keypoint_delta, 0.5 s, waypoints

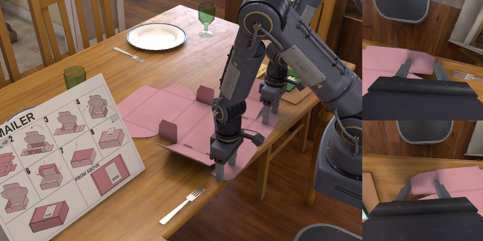R 293 927 1286, -3 100 -4, -53 -5 -85, 62. L 129 927 1024, 3 100 4, -53 5 -84, 62. Base. Camera 941, 0 59 80, 100 0 0

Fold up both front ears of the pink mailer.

R497476495495502491500499499 L503478503506502510500498503 B500500500
